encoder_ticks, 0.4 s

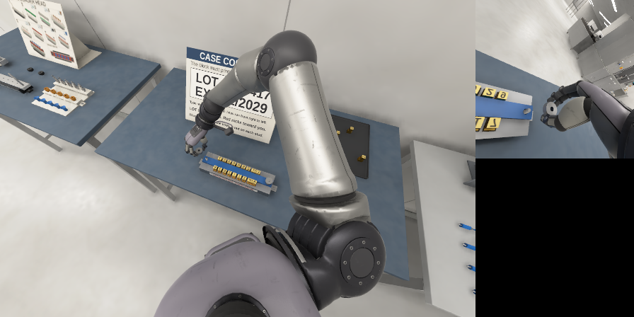R joints 120 11 17 87 23 -44 -118, 485 -35 92, 0 0 -100, -18 98 0, 21, tips 12 22 104, 20 55 105, 5 57 105, -8 36 47. Torso joints 840. Base. Head -24 61. Camera 112 -28 645, 45 -20 -87, -41 -91 0
3415,2176,2247,3037,2313,1548,707,21,12,22,104,20,55,105,5,57,105,-8,36,47,840,0,0,2048,1776,2737

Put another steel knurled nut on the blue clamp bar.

3396,2185,2245,3021,2248,1475,633,7,13,34,102,19,49,104,5,52,103,-8,36,47,840,0,0,2048,1777,2737
